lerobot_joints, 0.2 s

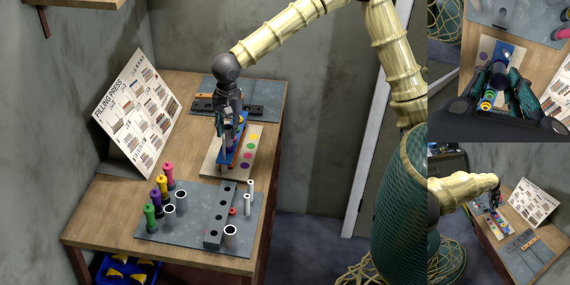R joints 153 22 32 106 -35 -65 -51, 682 -134 173, 0 1 -100, 100 0 0, 33. Torso joints 475. Camera 405 997 1140, 21 -72 -66, -97 -25 -3
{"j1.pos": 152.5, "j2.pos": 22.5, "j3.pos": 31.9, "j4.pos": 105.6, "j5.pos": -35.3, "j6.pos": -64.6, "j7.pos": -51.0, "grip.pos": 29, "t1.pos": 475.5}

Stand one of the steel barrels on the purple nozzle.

{"j1.pos": 152.2, "j2.pos": 22.7, "j3.pos": 31.9, "j4.pos": 105.6, "j5.pos": -35.2, "j6.pos": -64.5, "j7.pos": -51.2, "grip.pos": 25, "t1.pos": 475.5}
